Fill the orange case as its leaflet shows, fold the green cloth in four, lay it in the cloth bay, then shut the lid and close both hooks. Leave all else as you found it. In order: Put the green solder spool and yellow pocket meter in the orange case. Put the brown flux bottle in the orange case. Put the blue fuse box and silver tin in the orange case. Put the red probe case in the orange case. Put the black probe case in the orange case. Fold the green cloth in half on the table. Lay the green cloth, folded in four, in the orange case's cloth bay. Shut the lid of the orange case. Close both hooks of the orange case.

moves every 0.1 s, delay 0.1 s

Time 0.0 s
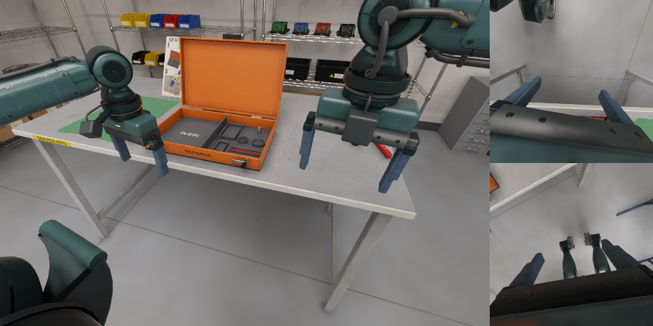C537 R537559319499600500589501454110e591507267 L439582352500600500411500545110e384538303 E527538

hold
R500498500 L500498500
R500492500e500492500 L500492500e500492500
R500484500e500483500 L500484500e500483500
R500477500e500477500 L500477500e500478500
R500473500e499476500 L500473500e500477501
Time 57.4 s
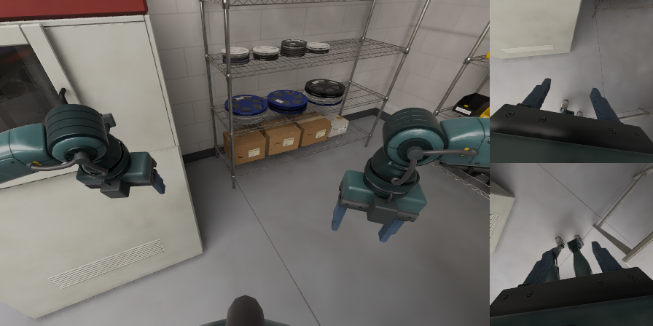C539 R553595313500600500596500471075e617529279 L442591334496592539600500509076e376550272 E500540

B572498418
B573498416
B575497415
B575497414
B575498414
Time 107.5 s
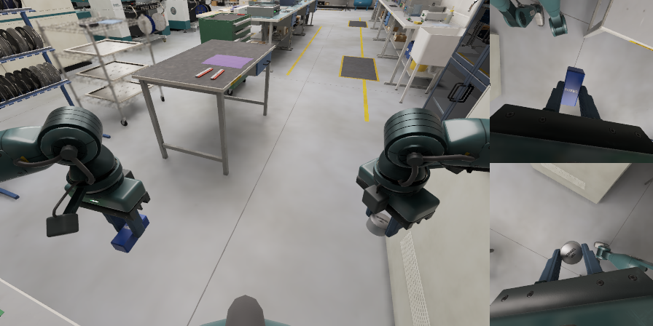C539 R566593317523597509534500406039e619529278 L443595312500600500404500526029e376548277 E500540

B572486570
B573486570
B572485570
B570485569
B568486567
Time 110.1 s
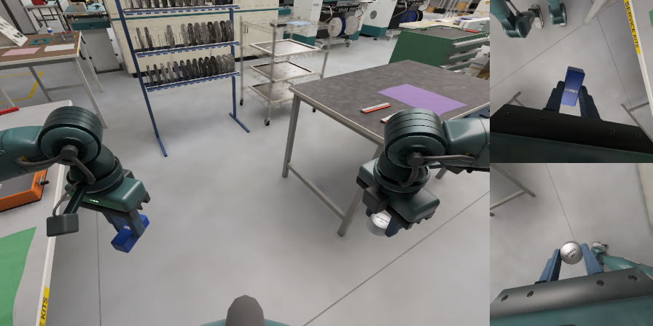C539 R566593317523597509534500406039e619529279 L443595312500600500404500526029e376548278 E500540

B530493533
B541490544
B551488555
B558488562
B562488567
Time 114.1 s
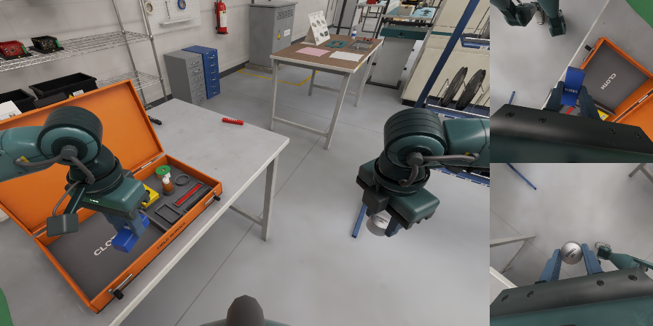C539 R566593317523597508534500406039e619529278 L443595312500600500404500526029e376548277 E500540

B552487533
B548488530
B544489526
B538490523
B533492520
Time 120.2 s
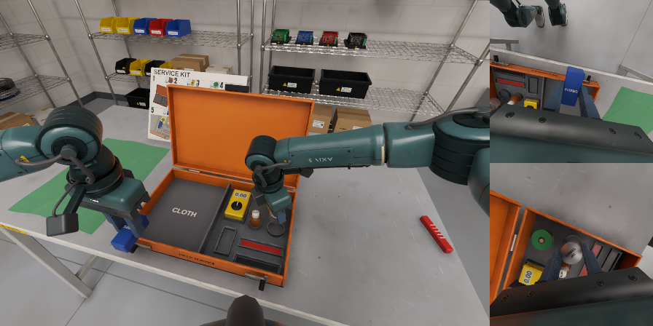C539 R520620343523597508534500406039e573542311 L443595312500600500404500526029e376548278 E500540

hold
R501508500
R502517500501500499500
R501522499
R501521499
R501518499
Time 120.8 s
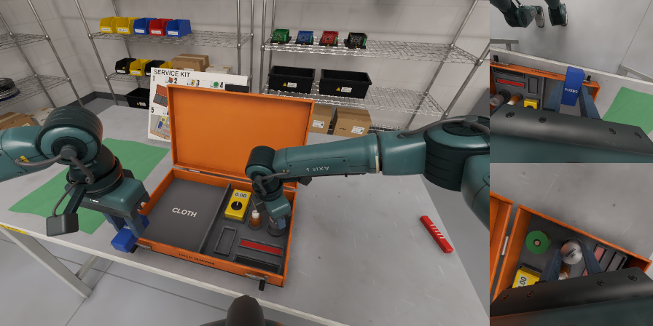C539 R521627342524597509534500406039e572545311 L443595312500600500404500526029e376548278 E500540

R500515500
R500513501
R500511500
R500506499
R500502500
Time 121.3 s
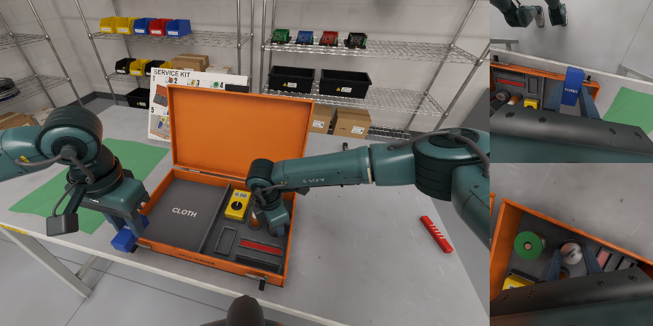C539 R521634342524597509534500406039e570550311 L443595312500600500404500526029e376548278 E500540

hold
hold
R500501500500501500511
hold
R500501500501500500500
hold
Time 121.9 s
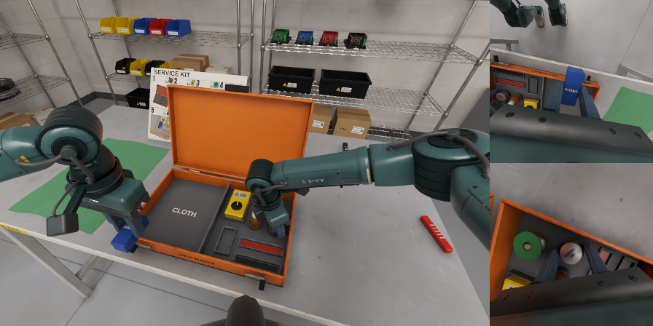C539 R521634342524597509534500406049e570550311 L443595312500600500404500526029e376548278 E500540

R500495500 L505503503
R500484500 L513508507
R503475498500505501500 L523514511
R508472493501513502500 L532518515
R515472487502523503500 L539522519
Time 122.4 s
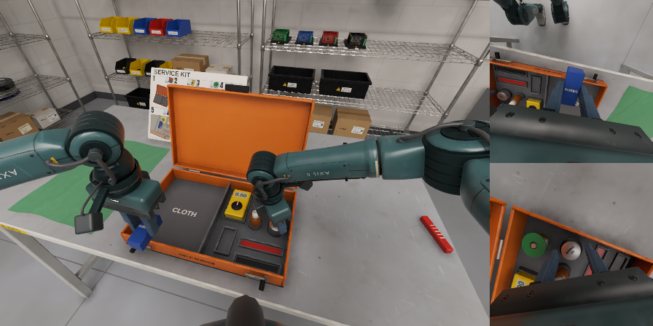C539 R522627342524597509529502404050e572547311 L450599316500600500404500526029e381550283 E500540

R521474481503534504500 L544526522
R525476477503541506503 L546527523
R527476475503543506500 L547527523
R527476475503543506500 L544525521
R526476476503543505500e538488478 L538523518
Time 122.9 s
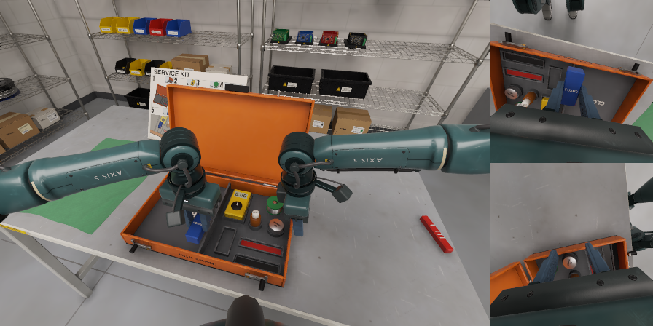C539 R534613330517598500463507407053e589541305 L473613327500600499404500526029e401559299 E500540

R525476477503544505500e537488475 L530518515500499499500
R524476477504544505500e538490471 L522513511
R525477477504543506500e537494467 L513508507
R525477478503541506500e535493464 L506503504
R521481481502536505500 L501501501
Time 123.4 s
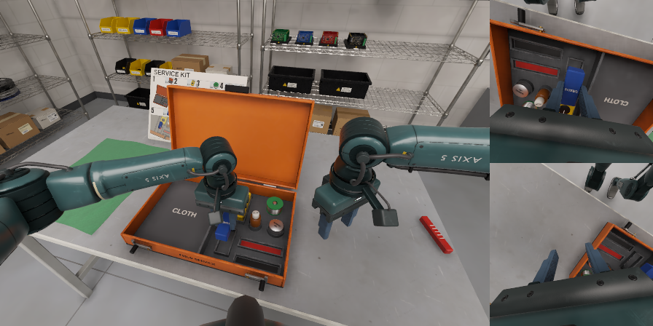C539 R547601318505600498408504462053e610536290 L486621333500600499403500526029e416564305 E500540

R516485485502528503500
R510489491501518502500
R504495496500508501500
R501499500
R500501501
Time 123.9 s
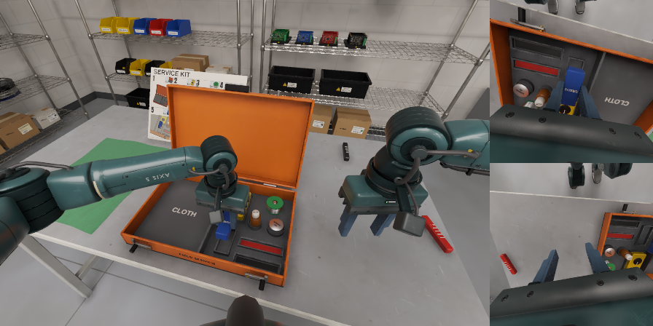C539 R553594313499600500400499498053e620534278 L486620333500600500403500526029e416563305 E500540

hold
hold
hold
L499509499
L498518498
L497523497501500501500
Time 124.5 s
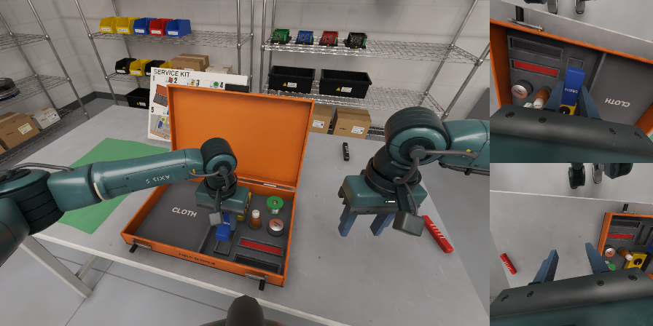C539 R553594313500600500400500497053e620534279 L485623333500600500403500526029e416564305 E500540

L498522498
L499520499
L500517500
L500514500
L500511500
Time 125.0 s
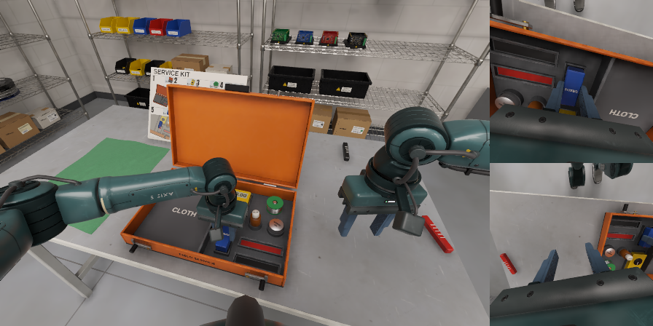C539 R553594313500600500400500497053e620534278 L485634332499600500403499526029e416569303 E500540

L500507500
hold
hold
E497500
E480500
E452500
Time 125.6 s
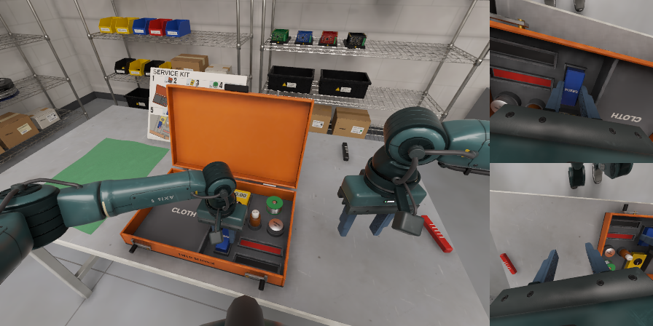C539 R553594313500600500400500496053e619534280 L484635332500600500403499525029e416569302 E500540

E423500
E408500
E416500
E444500
hold
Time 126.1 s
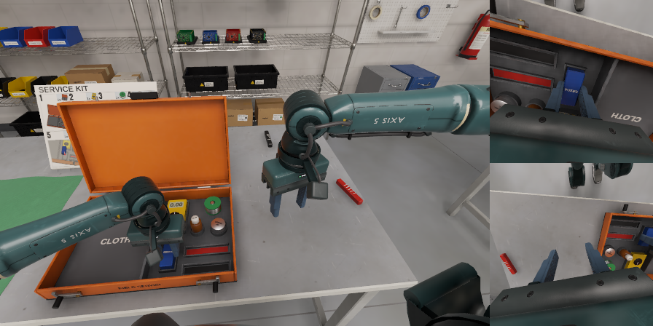C539 R517594328500600500409500459053e592534322 L446635319499600500401499487029e395569266 E478540

hold
hold
hold
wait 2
R508504508 L500502500500500500511
R517508518 L500500500
